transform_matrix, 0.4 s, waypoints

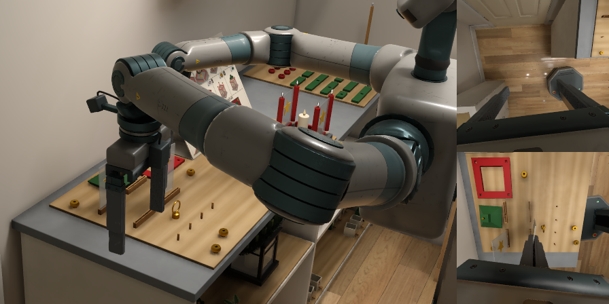R 666 -113 183, 1 0 -100, -97 25 -1, 2. L 426 478 391, 0 0 -100, 0 -100 0, 128. Base. Camera -44 1377 1068, 30 -83 -47, -92 -38 8
right matrix: -0.246 -0.969 0.009 0.666 -0.969 0.246 0.004 -0.113 -0.006 -0.007 -1.000 0.183; gripper: 0.002
left matrix: 1.000 0.001 -0.002 0.426 0.001 -1.000 -0.003 0.478 -0.002 0.003 -1.000 0.391; gripper: 0.128
base: 0.000 0.000 0.000

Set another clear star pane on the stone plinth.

right matrix: -0.612 -0.791 0.003 0.608 -0.791 0.612 0.000 -0.267 -0.001 -0.002 -1.000 0.187; gripper: 0.000
left matrix: 1.000 0.001 -0.001 0.426 0.001 -1.000 -0.001 0.477 -0.001 0.001 -1.000 0.391
